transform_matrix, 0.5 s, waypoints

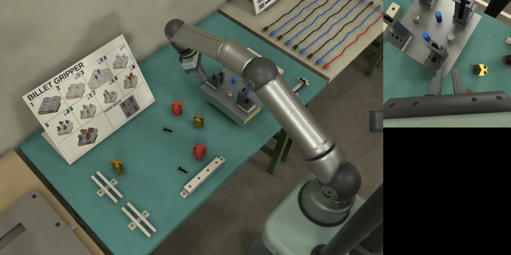R 642 -62 168, -35 -26 -90, -58 82 -1, 19. Base. Camera -17 663 1251, 40 -40 -82, -71 -71 0
matrix: -0.738 -0.579 -0.346 0.642 -0.519 0.815 -0.256 -0.062 0.430 -0.009 -0.903 0.168; gripper: 0.019
base: 0.000 0.000 0.000

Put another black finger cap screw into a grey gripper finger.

matrix: -0.837 -0.462 -0.292 0.656 -0.480 0.877 -0.013 0.108 0.262 0.129 -0.956 0.078
